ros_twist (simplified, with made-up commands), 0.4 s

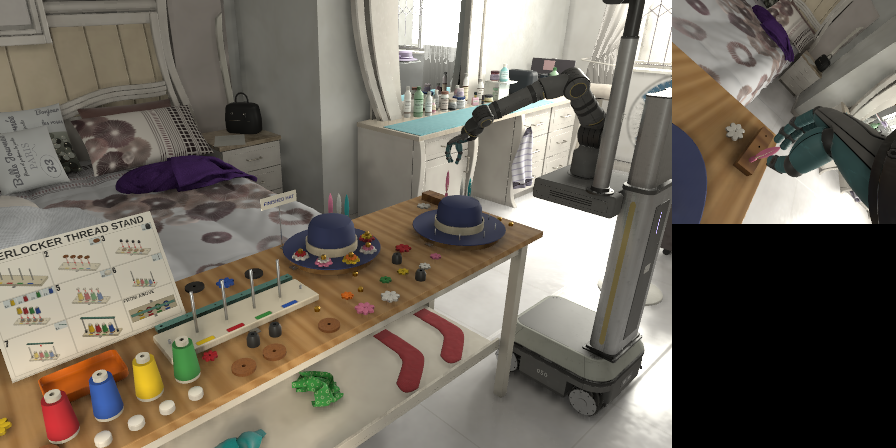R 400 391 211, 2 0 -100, 100 -7 2, 18, tips 13 24 104, 20 55 106, 6 54 105. Base. Camera -788 1922 784, 72 -57 -40, -63 -78 -2

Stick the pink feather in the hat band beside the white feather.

twist: {linear: {x: 0.065, y: -0.041, z: -0.072}, angular: {x: 0.00, y: 0.03, z: 0.03}}
gripper: {position: 0.018}
thumb: {thumb_x: 0.000, thumb_y: 0.000, thumb_z: 0.000}
index: {index_x: 0.000, index_y: 0.000, index_z: 0.000}
middle: {middle_x: 0.000, middle_y: 0.000, middle_z: 0.000}
cmd_vel: {linear: {x: 0.000, y: 0.000}, angular: {z: 0.000}}
